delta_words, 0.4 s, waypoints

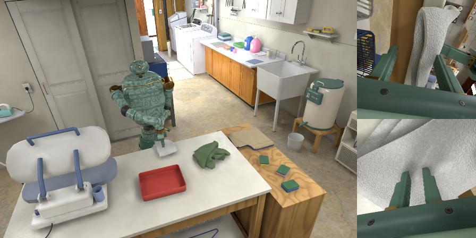R -215 1131 1503, 8 99 -8, -4 8 100, 20. L -231 1171 1612, 21 25 -95, 8 -97 -24, 59. Base. Camera 1162, -4 51 86, 100 8 0

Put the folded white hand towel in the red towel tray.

R down 2 tipaway 0 L right 9 up 11 near 16 tipaway 0 B500500500
